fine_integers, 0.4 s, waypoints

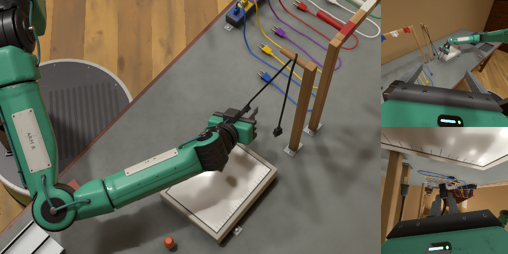R 612 -389 102, 59 68 -45, -81 52 -27, 18. L 522 12 420, 5 -91 -41, -97 5 -24, 110. Camera 419 -1140 1525, 2 46 -89, 99 -15 -5
61228,-38856,10162,-11312,17107,3425,1795,52167,1222,41984,13951,-17126,11572,11000

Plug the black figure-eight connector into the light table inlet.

54444,-36620,9195,-16017,16327,1231,0,52207,1203,41965,13948,-17126,11585,11000
